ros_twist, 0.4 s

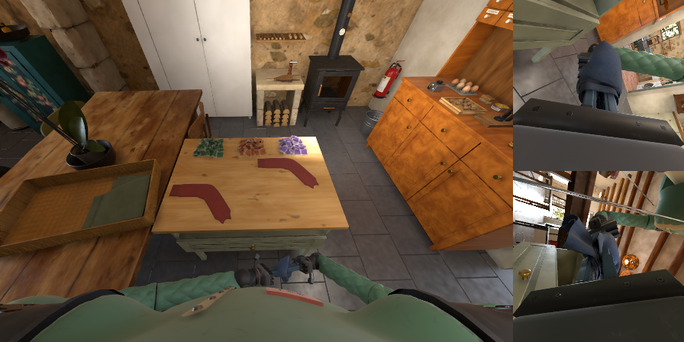R 324 -159 596, -26 90 36, -45 -44 78, 14. L 316 -123 614, 25 -90 -36, -58 -44 69, 8. Base. Head 0 50. Camera 133 -2 1608, 64 0 -77, 0 -100 0

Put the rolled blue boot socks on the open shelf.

right_twist: {linear: {x: 0.001, y: 0.000, z: 0.001}, angular: {x: 0.00, y: 0.00, z: 0.00}}
right_gripper: {position: 0.008}
left_twist: {linear: {x: -0.009, y: 0.034, z: 0.014}, angular: {x: -0.06, y: 0.24, z: 0.09}}
left_gripper: {position: 0.012}
cmd_vel: {linear: {x: 0.000, y: 0.000}, angular: {z: 0.000}}
head: {pan: 0.00, tilt: 0.00}
